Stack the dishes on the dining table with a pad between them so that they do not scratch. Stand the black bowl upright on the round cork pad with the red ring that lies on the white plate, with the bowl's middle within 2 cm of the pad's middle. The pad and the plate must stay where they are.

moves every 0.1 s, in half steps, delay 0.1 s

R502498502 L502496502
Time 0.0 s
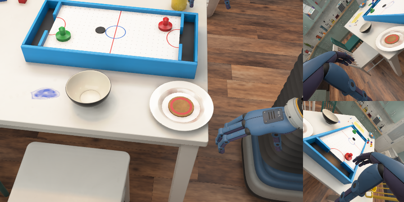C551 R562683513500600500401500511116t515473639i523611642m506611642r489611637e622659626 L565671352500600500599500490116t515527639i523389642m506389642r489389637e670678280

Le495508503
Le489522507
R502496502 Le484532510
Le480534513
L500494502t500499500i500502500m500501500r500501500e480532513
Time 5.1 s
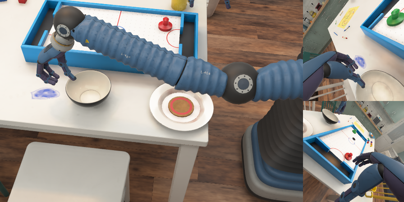C551 R562683514500600500401500511116t515473639i523611642m506611642r489611637e622659626 L436700429520598496597480490042t515487644i523430642m506430642r490429637e565664397

L507514494t500496500i500504500m500504500r500504500
L509530494t500495500i500505500m500505500r500505500
L509540494t499495500i500505500m500505500r500505500
L511546495t499495500i500505500m500505500r500505500
L513546495t500495500i500505500m500505500r500505500
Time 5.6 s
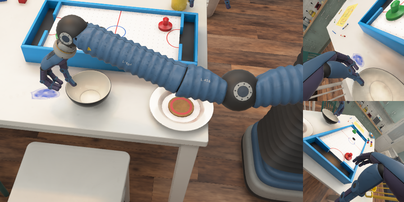C551 R562683514500600500401500511116t515473639i523611642m506611642r489611637e622659626 L437708428520598496597480490031t515481644i523436642m506435642r490435637e566669395

L511538495502500500500t500495500i500505500m500505500r500505500
L509530496t500495500i500505500m500505500r500505500
L508518498t500495500i500505500m500505500r500505500
L508510498t500501500i500505500m500505500r500505500
Lt500501500i500505500m500505500r500505500
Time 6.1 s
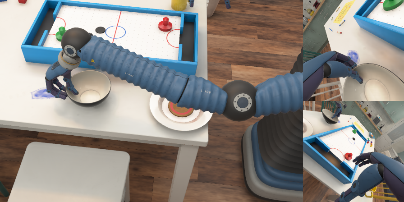C551 R562683514500600500401500511116t515473639i523611642m506611642r489611637e622659626 L439717428520598496597480490016t515474644i523444642m506443642r490443637e568677392

Li500505500m500505500r500505500
L502496500i500505500m500505500r500505500
Li500505500m500505500r500505500
Li500501500m500505500r500505500
Lt500496500i499503499m500500499r500505500
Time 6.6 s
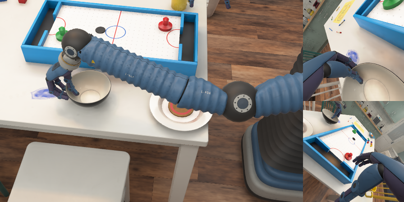C551 R562683514500600500401500511116t515473639i523611642m506611642r489611637e622659626 L439717428520598496597480490010t515476644i523450643m506451642r490451638e568678392

Lt501488500i498507497m500501498
Lt501479499i498511495m500503497
Lt501478498i498512494m500505497
Lt501480498i497514493m500507497r500502499
Lt501482498i496515493m500508497r500505497
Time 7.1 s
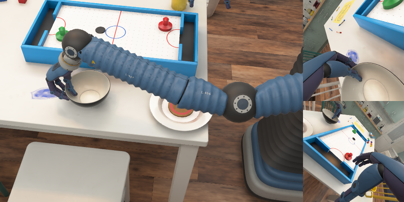C551 R562683514500600500401500511116t515473639i523611642m506611642r489611637e622659626 L439717428520598496597480490003t515469645i524451643m506451641r490455638e568678391

hold
hold
L502492502
L502490502
Lr501502499
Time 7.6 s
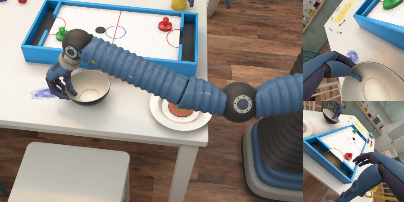C551 R562683514500600500401500511116t515473639i523611642m506611642r489611637e622659626 L439717428519598496598480490003t515469645i523450643m507452642r489457637e568678391

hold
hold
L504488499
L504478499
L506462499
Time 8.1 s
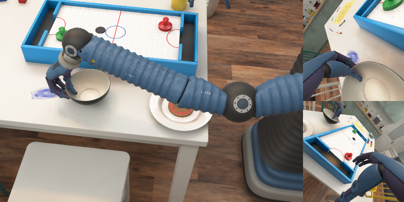C551 R562683514500600500401500511116t515473639i523611642m506611642r489611637e622659626 L439716428519598496598480490003t515469645i523450643m507452642r490456637e568678392

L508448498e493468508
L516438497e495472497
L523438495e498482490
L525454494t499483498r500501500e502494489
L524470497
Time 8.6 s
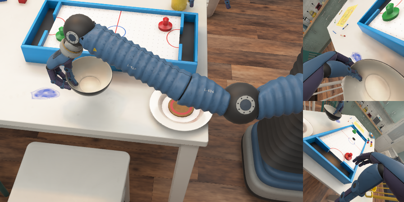C551 R562683514500600500401500511116t515473639i523611642m506611642r489611637e622659626 L442703428519598496598481490002t515468645i523450643m507452642r490457637e568675387

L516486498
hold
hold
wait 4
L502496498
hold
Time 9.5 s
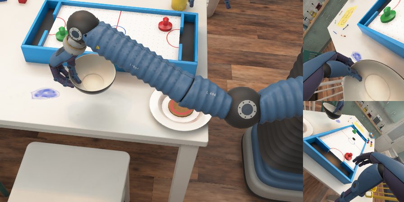C551 R562683514500600500401500511116t515473639i523611642m506611642r489611637e622659626 L444702428519598496598480490002t515468645i523451643m507452642r490457637e568675385

hold
hold
L514494497
L526494496500500498500
L545494492497500497500
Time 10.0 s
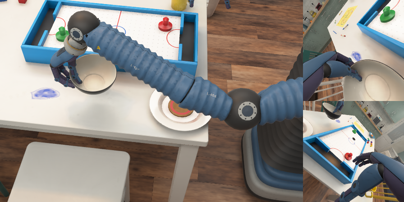C551 R562683514500600500401500511116t515473639i523611642m506611642r489611637e622659626 L446702427519598496598480490002t515468645i523451643m507452642r490457637e569676384

L566492491
L585492487497500497500
L599492486495500495500e530544434
L606490487494500493500
L610490486494500493500
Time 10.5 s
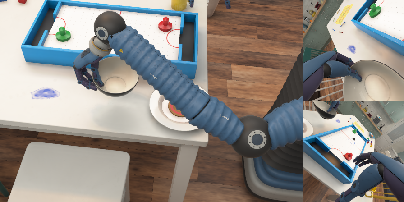C551 R562683514500600500401500511116t515473639i523611642m506611642r489611637e622659626 L466701425521598492597479491002t515468645i523451643m507452642r490457637e575687369

L610490486496500493500
L608492486496500493500
L608492486494500493500
L608494486494500493500e534522449
L606500487494500493500e536504439
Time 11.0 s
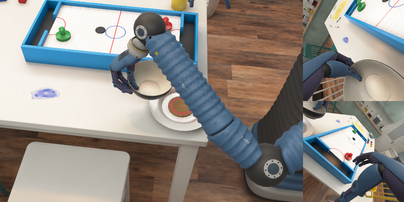C551 R562683513500600500401500511116t515473639i523611642m506611642r489611637e622659626 L494700422523596488597476492002t515468645i523451643m507452642r490457637e584697353

L601508486495500495500r499500500e534478425
L588522489497500495500e533472427
L570534491497500495500e528494451
L546538494499500494500e521514475
L526538496r501502500
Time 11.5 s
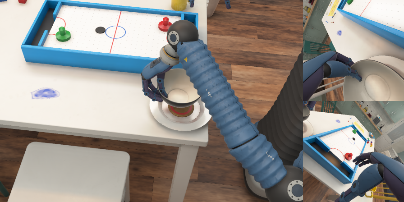C551 R562683513500600500401500511116t515473639i523611642m506611642r489611637e622659626 L516707419525595483596473492002t515468645i523451643m507452642r489456637e594694335

L512526499
L506512501
L502504502
hold
hold
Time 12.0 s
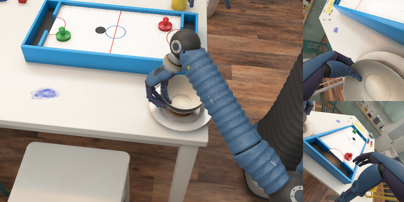C551 R562683513500600500401500511116t515473639i523611642m506611642r489611637e622659626 L519713418526595484596472493002t515468645i523450643m507452642r490457638e597698333

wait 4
L500492502
hold
L500494502
hold
hold
hold
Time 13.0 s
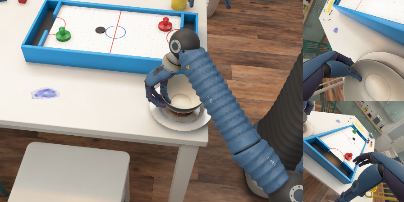C551 R562683513500600500401500511116t515473639i523611642m506611642r489611637e622659626 L518713419527595484596472493002t515468645i523450643m507452642r490457638e596698333

L502498502
L504504501498500500500
L504506501
L502504500
L502502500
L502502500
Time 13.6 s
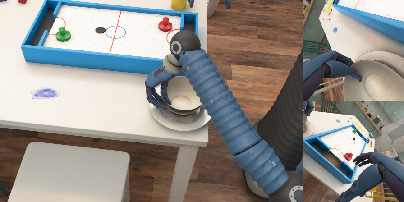C551 R562683513500600500401500511116t515473639i523611642m506611642r489611637e622659626 L518715419526595483596473493002t515468645i523450643m507452642r490457638e597699333

L502500500
L502494500
hold
hold
hold
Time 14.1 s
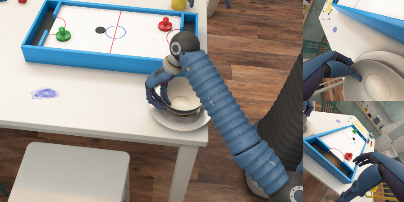C551 R562683513500600500401500511116t515473639i523611642m506611642r489611637e622659626 L519715419526595483596472493002t515468645i523451643m507452642r490457638e597699333

hold
hold
L502498502498500500500t500491499i499508496m499504498
Lt500499500i500501500m500501500r500501500
Lt500501500i500499500m500499500r500499500
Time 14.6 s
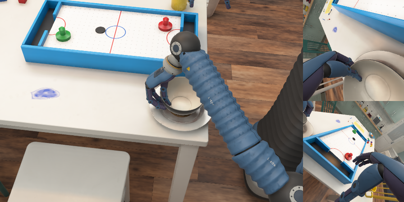C551 R562683513500600500401500511116t515473639i523611642m506611642r489611637e622659626 L519715419526595482596473493003t515469645i523450643m506452642r490457638e597699333

L500498500
Lt499500500i499499499m500499499r500498500
L500496500t500500501m500499500r500498500
L500488500t500504501i500495500m500496500r500495500
L498478500t500509500i500490500m500489500r500491499
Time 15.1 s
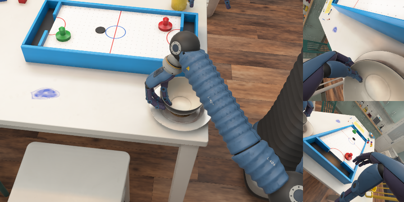C551 R562683513500600500401500511116t515473639i523611642m506611642r489611637e622659626 L518715419526595482596472493007t515471645i522448642m506450642r490455638e597699333

L498458500t500513499i500489500m500487500r500488499
L498438502t500513499i500489500m500487500r500482500e482458500
L500416502t500511499i500490500m500489500r500482500e476430493
L502400500t500511499i500489499m500489500r500485500e474402485
L504400499t500511498i500489499m500489500r500488500e480394482
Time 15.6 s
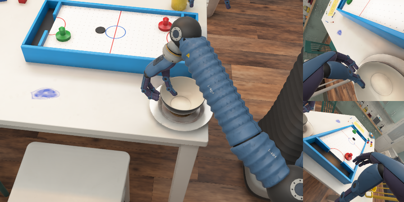C551 R562683513500600500401500511116t515473639i523611642m506611642r489611637e622659626 L518701419526595482596473493044t515489644i523431643m507431642r490431637e593690333

L506406499t500511498i500490500m500489500r500489500e484400485
L506430501t500511498i500490500m499490500r500489500e492424490
L506456499t500511498i500490500m499490500r500490500e495458495
L504476499t500510501i500490500m500490500r500490500e496484501
Lt500511500i500490500m500489500r500490500
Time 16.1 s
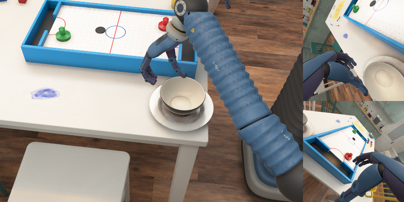C551 R562683513500600500401500511116t515473639i523611642m506611642r489611637e622659626 L518683419526595482596473493079t515507642i523413642m506413642r490413638e590667329

Lt500511499i500490500m500489500r500489500
Lt500512497i500489500m500490500r500489500
Lt501510497i500489500m500490500r500489500
Lt501509497i500490500m500490500r500490500
Li500492500m500491500r500492500
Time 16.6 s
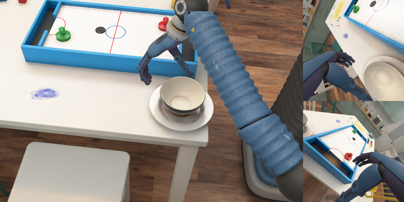C551 R562683513500600500401500511116t515473639i523611642m506611642r489611637e622659626 L518683419526595482596472493113t515523640i523395642m506396642r490394638e590667329

Lt500503499
hold
hold
hold
hold
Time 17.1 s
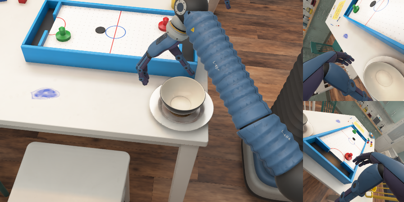C551 R562683513500600500401500511116t515473639i523611642m506611642r489611637e622659626 L518683419526595482596472493116t515528638i523389642m506389642r490389638e590667329

hold
hold
hold
hold
hold
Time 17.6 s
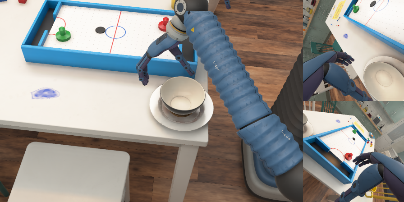C551 R562683513500600500401500511116t515473639i523611642m506611642r489611637e622659626 L518683419526595482596472493116t515528639i523389642m506389642r490389638e590667329

done
